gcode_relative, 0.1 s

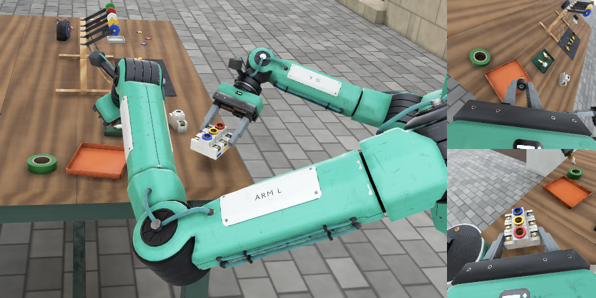R 701 2 70, -11 75 -65, 97 22 9, 70. L 796 237 135, 68 -27 -68, -8 -95 29, 22. Camera -167 980 657, 59 -68 -43, -72 -68 9

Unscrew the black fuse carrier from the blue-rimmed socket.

T1 G91 G1 X0.7 Y0.2 Z-6.6 A2.0 B1.9 C2.0 S57.8
T2 G91 G1 X6.8 Y2.6 Z-12.6 A4.2 B-2.0 C-2.8 S12.7
